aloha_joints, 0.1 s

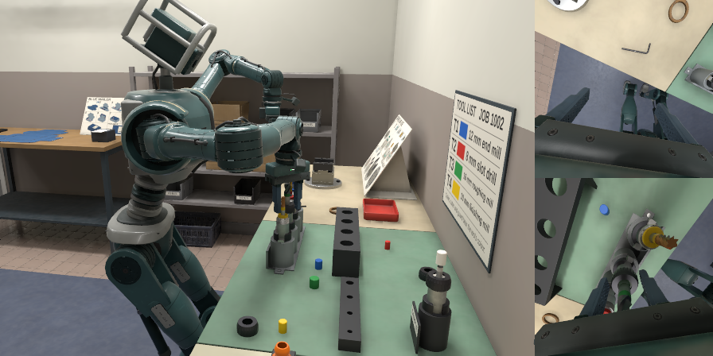R joints 98 52 -96 124 -85 88 132, 366 -183 131, 0 0 -100, -87 -49 0, 51. L joints -27 127 42 126 122 -78 54, 341 239 231, 0 0 -100, 0 -100 0, 110. Torso joints 396. Base. Camera 286 -1251 512, 2 96 -27, 100 -3 0
[-0.474, 2.215, 0.730, 2.195, 2.121, -1.365, 0.944, 1.00, 1.713, 0.913, -1.668, 2.171, -1.489, 1.531, 2.310, 0.47, 0.396, 0.000, 0.000, 0.000]

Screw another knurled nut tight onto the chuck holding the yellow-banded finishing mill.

[-0.474, 2.214, 0.729, 2.196, 2.120, -1.366, 0.944, 1.00, 1.748, 0.912, -1.637, 2.165, -1.439, 1.568, 2.307, 0.47, 0.396, 0.000, 0.000, 0.000]
